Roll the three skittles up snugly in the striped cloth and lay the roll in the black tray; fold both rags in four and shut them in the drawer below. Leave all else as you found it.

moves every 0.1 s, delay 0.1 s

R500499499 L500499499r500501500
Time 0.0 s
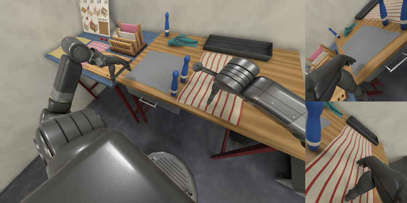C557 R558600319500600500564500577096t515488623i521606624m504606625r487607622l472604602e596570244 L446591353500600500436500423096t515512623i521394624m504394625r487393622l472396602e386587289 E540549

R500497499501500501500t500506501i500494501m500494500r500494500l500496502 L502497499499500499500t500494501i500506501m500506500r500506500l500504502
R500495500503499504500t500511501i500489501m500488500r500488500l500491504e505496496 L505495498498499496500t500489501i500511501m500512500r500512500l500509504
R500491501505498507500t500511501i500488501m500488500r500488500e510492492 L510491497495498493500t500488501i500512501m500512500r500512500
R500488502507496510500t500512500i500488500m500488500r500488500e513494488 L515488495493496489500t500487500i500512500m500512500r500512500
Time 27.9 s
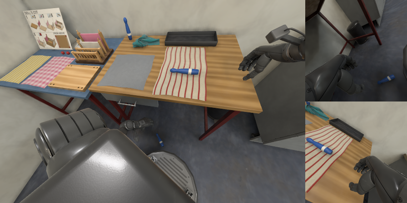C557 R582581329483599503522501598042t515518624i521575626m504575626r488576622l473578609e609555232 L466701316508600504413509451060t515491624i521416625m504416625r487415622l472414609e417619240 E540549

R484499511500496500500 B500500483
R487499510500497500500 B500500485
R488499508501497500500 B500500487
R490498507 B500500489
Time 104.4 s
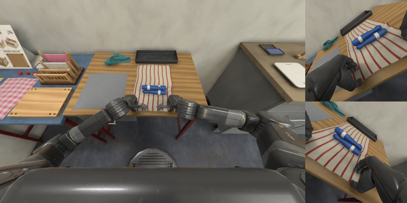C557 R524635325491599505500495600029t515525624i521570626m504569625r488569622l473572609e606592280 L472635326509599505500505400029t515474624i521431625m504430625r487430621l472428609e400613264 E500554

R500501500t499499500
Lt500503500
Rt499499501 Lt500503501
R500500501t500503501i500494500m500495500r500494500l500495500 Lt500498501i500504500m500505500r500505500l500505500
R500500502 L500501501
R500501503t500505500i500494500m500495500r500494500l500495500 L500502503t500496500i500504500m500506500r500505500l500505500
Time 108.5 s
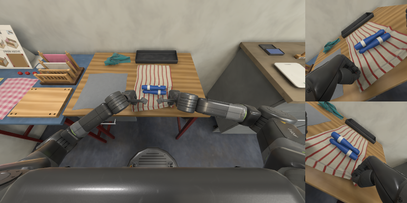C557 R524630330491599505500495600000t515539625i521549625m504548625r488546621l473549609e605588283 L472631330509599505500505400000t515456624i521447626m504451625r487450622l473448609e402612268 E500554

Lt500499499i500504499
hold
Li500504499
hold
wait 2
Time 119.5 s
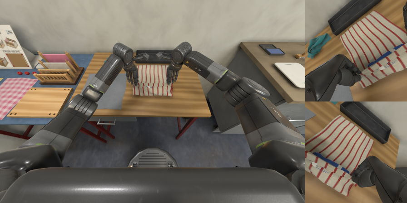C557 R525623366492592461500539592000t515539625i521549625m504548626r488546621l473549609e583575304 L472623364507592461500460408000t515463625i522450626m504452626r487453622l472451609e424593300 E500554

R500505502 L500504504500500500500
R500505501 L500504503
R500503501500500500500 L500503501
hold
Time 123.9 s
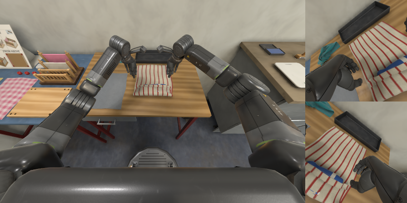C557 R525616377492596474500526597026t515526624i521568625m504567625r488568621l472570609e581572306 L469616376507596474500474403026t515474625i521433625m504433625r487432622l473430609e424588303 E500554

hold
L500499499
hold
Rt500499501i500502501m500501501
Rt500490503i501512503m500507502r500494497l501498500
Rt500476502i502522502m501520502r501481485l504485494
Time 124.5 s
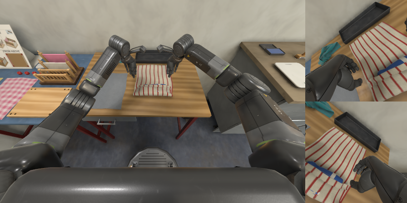C557 R525616377492596474500526597029t515525625i521569626m504568626r488568621l472570609e581572306 L468616376507596474500474403026t515474625i521433625m504433625r487432622l473430609e423588302 E500554

Rt500468499i502531499m502526502r502472464l506472479
Rt500472496i502523497m502527499r502480456l506473461
Ri501515496m502521497r501492467l501486460
Rr501499484l500498477
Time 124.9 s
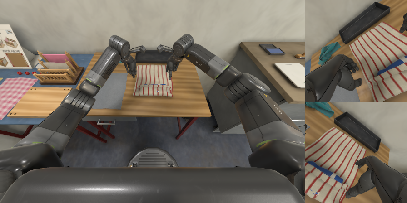C557 R525616377492596474500526597093t515492624i523600626m506598627r490539579l478538578e581572306 L468616376507596474500474403026t515474625i521433625m504433625r487432622l473430609e423588302 E500554

Rm500505499l501500492
Rr500501495l501500496
hold
Rr500500498l500500498
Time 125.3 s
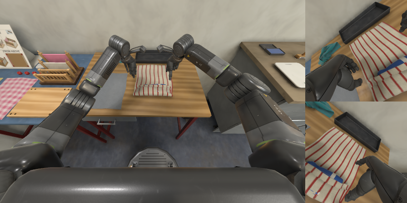C557 R525616377492596474500526597096t515488623i523601626m506606625r490540568l479538561e581572306 L468616376507596474500474403026t515474625i521433625m504433625r487432622l473430609e423588302 E500554

Rr500500499l500500499
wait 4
R499499497502500500500t500508502i500501500m500498500 L493499496501501499500
R498498494503500500500t500513502i500495500m500492500 L485500492503502497500
R497498491505501499500t500516501i500491500m500488500 L474501487505503496500
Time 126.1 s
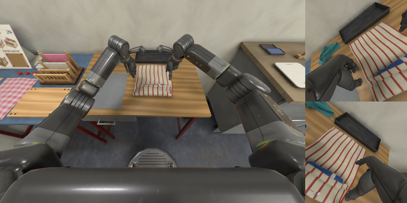C558 R525616376492597475500525597096t515491624i523602626m506605625r490540566l479539559e582572306 L467616375507597475499475403026t515474625i521433625m504433625r487432622l473430609e423588302 E500554

R496497488507501499500t500512500i500490499m500488500 L467501484507504494500
R496497486508500499500t500510499i501491499m500488500 L460501481508504493500
R495497485508500499500t500511500i501490500m500488500 L458501480508505493500
R494497485508500499500t500514500i500487500m500488500 L456502480508505493500
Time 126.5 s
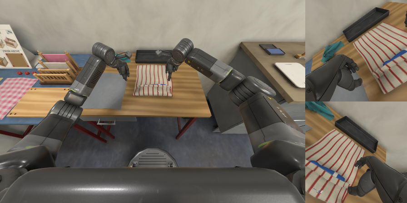C557 R524615372493598484501516599066t515508624i524588625m506589625r490540566l479539559e586573304 L455617370514598484493484401026t515474625i521433625m504433625r487432622l473430609e410594293 E500554

R494498485509500499500t500506500i500488500m500488500 L457502480508505492500
R495498486509500499500t500503500i500495500m500493500 L461502482507505493500
R495498486509500499500t500502500i500495500m500495500 L467501484506504494500
R494499485508500499500i500497500m500497500 L476501488505503496500
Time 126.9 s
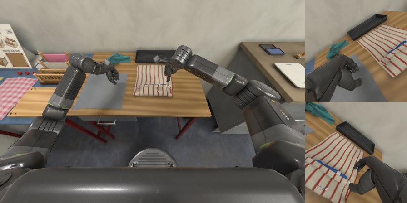C557 R522614368494600496501504600045t515517624i524576625m506576625r490540566l479539559e590575301 L439618364522597492485496401026t515474625i521433625m504433625r487432622l473430609e395598278 E500554

R494500485508501499500t500499500i500499500m500499500 L484500492504502497500
R494499485508501499500t500504500i500498500m500497500 L493500496
R494499486509500499500t500502500i500499500m500499500
R494499485509500499500t500504500i500498500m500498500
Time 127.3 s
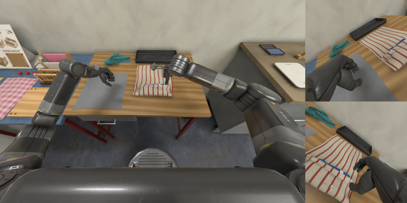C557 R519614363496600507502493600039t515519624i524573625m506573625r490540566l479539559e592577300 L433618361526597496483501402026t515474625i521433625m504433625r487432622l473430609e389598271 E500554

R494500485509500499500t500501500i500501500m500501500
R494500485509501499500t500499500i500501500
R493501485509501499500t500499500m500501500
R492502485508501499500
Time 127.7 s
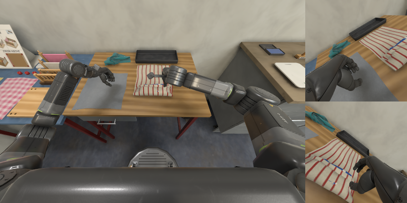C557 R517615358497598519502481598038t515521624i524574625m506574625r490540566l479539559e592580298 L433618361526597496483500402026t515474625i521433625m504433625r487432622l473430609e389598271 E500554

R491505485508500499500e498492505
R491507485508500499500e496464516
R491508485509501499500e491441525
R492510485508501499500e479434527
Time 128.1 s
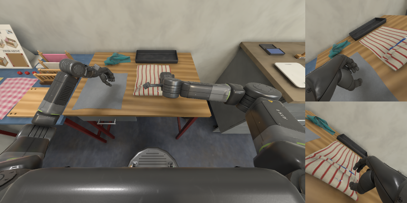C557 R513617353499595530502470595039t515520624i524574625m506574625r490540566l479539559e592576300 L433618361525597496483500402026t515474625i521433625m504433625r487432622l473430609e389599271 E500554

R493512485508501499500e467438525
R493512487507501499500e460448521
R495510489506501499500e460462515
R497507492505501499500e470479509
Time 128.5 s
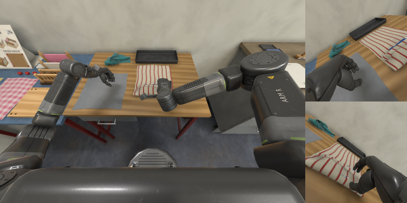C557 R510621349500591541503459591039t515520624i524574625m506574625r490540566l479539559e581553310 L433619361526597496483500402026t515474625i521433625m504433625r487432622l473430609e389598271 E500554

R499504494e482489505
hold
hold
hold
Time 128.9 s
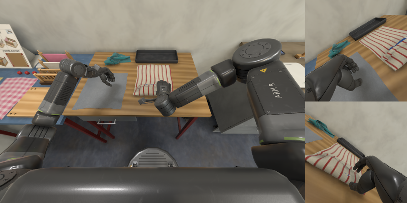C557 R509623347501590544503456590039t515520624i524574625m506574625r490540566l479539559e573547312 L434618361526597496483500402026t515474625i521433625m504433625r487432622l473430609e389598271 E500554

hold
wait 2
R501499499501500500500
hold
R501500498 L502499499
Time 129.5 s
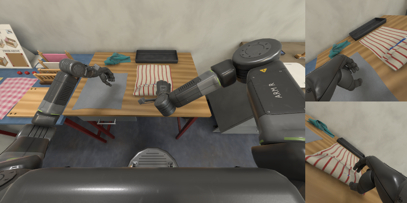C557 R509623347501590544503456590039t515520624i524574625m506574625r490540566l479539559e573547312 L433618361526597496483500402026t515474625i521433625m504433625r487432622l473430609e389598271 E500554

hold
hold
hold
R501500500
R502502501e497499500
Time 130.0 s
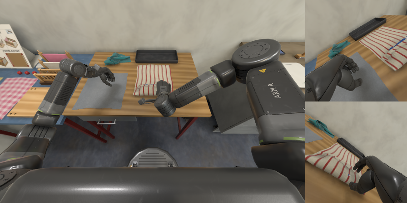C557 R509623347502590544503456590039t515520624i524574625m506574625r490540566l479539559e573547312 L434618361526597496483500402026t515474625i521433625m504433625r487432622l473430609e389599271 E500554

R502506503e494497501
R502508504e492495502
R501510505e491498502
R501509505e491498502
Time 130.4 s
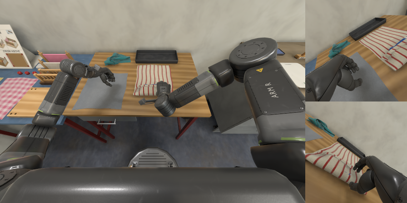C557 R509626348501590544503456590039t515520624i524574625m506574625r490540566l479539559e571546313 L434618361526597496483500402026t515474625i521433625m504433625r487432622l473430609e389598271 E500554

R501510505e491500501
R502511504e491501501
R501509504e491501501
R501508503e493501501
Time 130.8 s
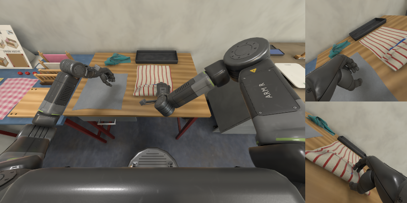C557 R510631351502590544503456590039t515520624i524574625m506574625r490540566l479539559e567547313 L434619362526597496483501402026t515474625i521433625m504433625r487432622l473430609e389599271 E500554

R501505503e494500501
R501503502e496499501
hold
hold
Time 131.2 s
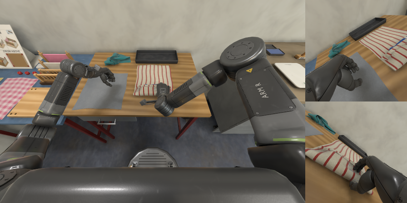C557 R510632352501590544503456590038t515520624i524574625m506574625r490540566l479539559e565546314 L434619361526597496483500402026t515474625i521433625m504433625r487432622l473430609e390599271 E500554

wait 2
Rt500503500i500497500m500497500
Rt500505500i500495500m500495500
Rt500505500i500495500
Rt500504500i500495500m500495500
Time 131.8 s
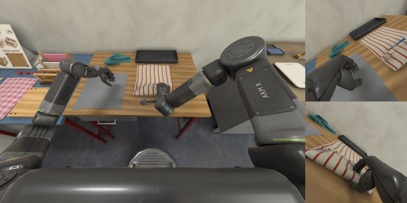C557 R510632352502590544503456590033t515523624i524571625m506571625r490540566l479539559e565546314 L434618361526597496483500402026t515474625i521433625m504433625r487432622l473430609e389599271 E500554

Rt500505500i500495500m500495500
Ri500494500m500495500
R501500499t500507500i500493500m500494500
Rt500502499i500492499m500493499
Rt500505499i499495499m500497499
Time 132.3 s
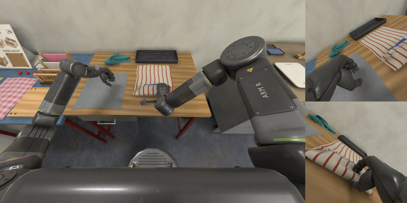C557 R510632352502590544503455589029t515524625i524568627m506568626r490540566l479539559e565546314 L434618361526597496483500402026t515474625i521433625m504433625r487432622l473430609e389599271 E500554

Rt500511498i499493498m500495498r500501499
Rt501516497i498492498m500493497r500500497l501500497
Rt501515497
Rt501513497i499492498m500494498r500500497
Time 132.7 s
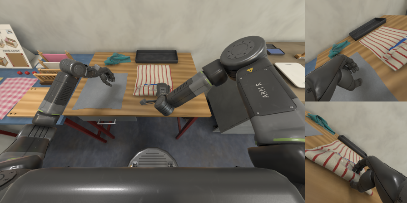C557 R510632352502589545503455589028t515524625i524566626m507567626r490540565l479539559e565546314 L434618361526597496483500402026t515474625i521433625m504433625r487432622l473430609e389599271 E500554

Rr500500497l500500497
Rr500500497
Rl500501498
Rr500501498
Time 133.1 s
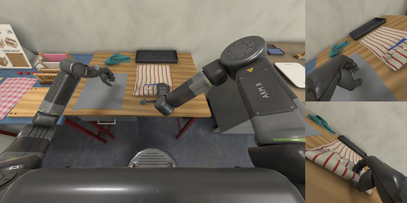C557 R510632352501589545503455589027t515524625i524566626m507567626r490540561l479539555e565546314 L434618361526597496483500402026t515474625i521433625m504433625r487432622l473430609e389599271 E500554

Rl500501499
R501501499l500501499
R501500499r499501499
R501498499
R501497500r500501499e504501499
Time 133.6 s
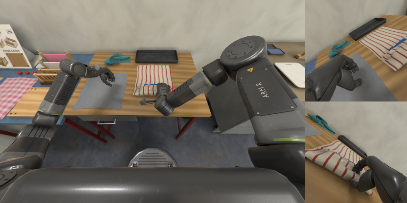C557 R510632352502590545503455589026t515525625i524566626m507566626r490541559l479540553e565546314 L434618361526597496483500402026t515474625i521433625m504433625r487432622l473430609e389599271 E500554

R501495501e506501499
R501494501e507501499
R501494500t501510498e506501499
R501493500m499496499r500501499l500501499
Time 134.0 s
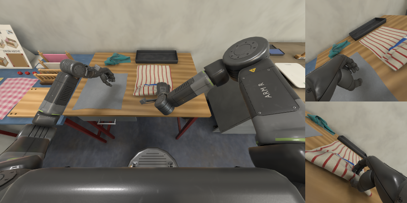C557 R510631352502590544503456590020t515528624i524563626m507564625r490542558l479541553e567546313 L434619361526597496483500402026t515474625i521433625m504433625r487432622l473430609e389599271 E500554

R501494500500500500500r499501498
R501495500i500498500r499501499
Rt500502500i500498500m500499500
Rt500502500m500498500r500500499l500500499
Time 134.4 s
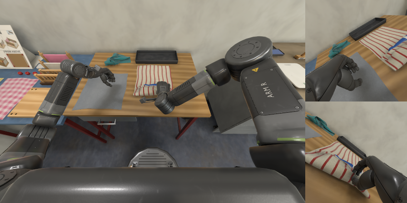C557 R510629353502590544503456590007t516537623i523558625m506560624r490543557l478542552e568546313 L434619362526597496483500402026t515474625i521433625m504433625r487432622l473430609e390599271 E500554

Rt500503500i500498500
Ri500498499m500498499
Rt500503499i500497499m500498499r500501499
hold
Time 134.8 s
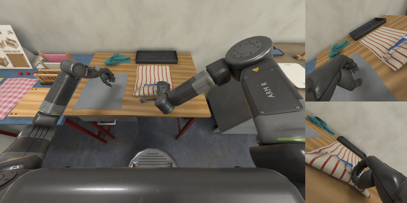C557 R510629353502590544503456590002t516540623i523556624m506558624r490542556l478542551e568546313 L434619362526597496483500402026t515474625i521433625m504433625r487432622l473430609e390599271 E500554

hold
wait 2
Rt500505499i499497500m500498500
Rt500507498i499496499m500497499
Rm500497499
